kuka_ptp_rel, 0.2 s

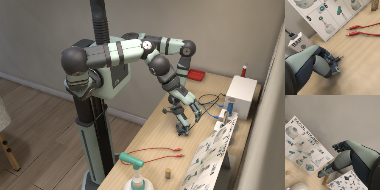R joints 152 31 50 100 61 -17 -24, 530 -189 451, 0 0 -100, 100 0 0, 81, tips 13 -10 103, 18 89 104, 3 90 105, -11 90 102. L joints 94 16 8 109 -29 38 -37, 418 116 1, -6 -32 -95, -98 20 0, 3, tips 15 -27 91, 15 -48 92, 5 -37 62, -8 -34 56. Torso joints 812. Base. Camera 745 -863 1073, -39 69 -61, 88 47 -4

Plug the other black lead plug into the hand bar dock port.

L: PTP_REL {A1 0.48, A2 0.12, A3 -0.10, A4 0.43, A5 0.04, A6 -0.06, A7 -0.02}
L: GRIP(0.1)
L: SET_thumb({thumb_x -0.1, thumb_y -1.1, thumb_z -1.8})
L: SET_index({index_x 0.3, index_y 1.3, index_z -1.7})
